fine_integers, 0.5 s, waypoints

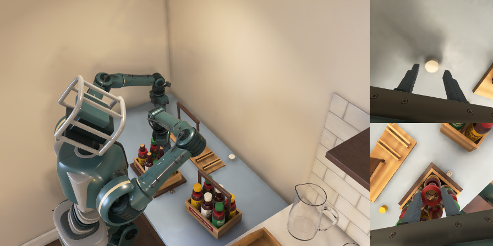R 373 28 191, 14 -11 -98, -61 -80 0, 38. L 562 434 53, 0 0 -100, 13 -99 0, 50. Base. Camera -226 -1058 1440, 40 63 -66, 84 -55 -2
37295,2803,19150,29133,-9813,2534,3814,56151,43353,5282,-31334,-2090,-49,5024,0,0,0

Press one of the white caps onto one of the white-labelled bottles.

37287,2799,17651,29133,-9816,2531,3442,56212,43221,2556,-31333,-2091,-49,5024,-12,11,1
